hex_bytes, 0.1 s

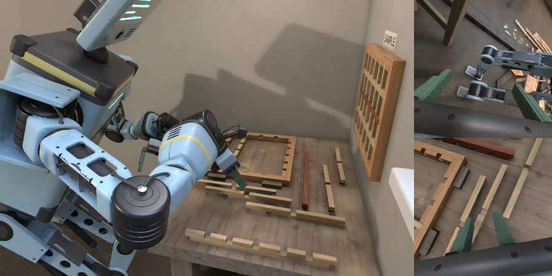R 81 447 771, 51 85 15, 30 -1 -95, 34. L -208 570 1050, -20 71 -67, -91 -39 -14, 110. Camera 1300, -1 38 92, 100 2 0

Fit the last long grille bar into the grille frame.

7BE9097DB79380C8ADB01800800800800800800000
